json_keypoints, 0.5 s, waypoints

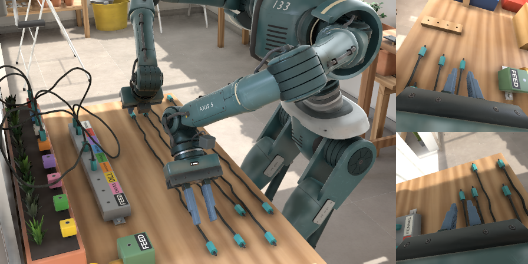R 425 -199 50, 0 -71 -71, -100 2 -2, 24. L 440 353 51, 1 70 -71, 100 -2 0, 24. Base. Camera 767 1131 688, -33 -82 -46, -93 37 0
{"right": {"points": [425.6, -114.8, 134.9, 447.2, -200.0, 50.3, 403.6, -199.0, 49.4]}, "left": {"points": [438.1, 268.5, 136.6, 461.7, 352.3, 51.2, 418.1, 353.2, 51.2]}, "base": [0.0, 0.0, 0.000]}

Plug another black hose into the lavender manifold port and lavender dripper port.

{"right": {"points": [426.1, -151.7, 109.0, 446.9, -236.6, 23.9, 403.3, -235.6, 23.4]}, "left": {"points": [439.8, 300.5, 107.9, 464.5, 384.8, 23.2, 420.9, 386.1, 23.1]}, "base": [0.1, 0.0, 0.000]}
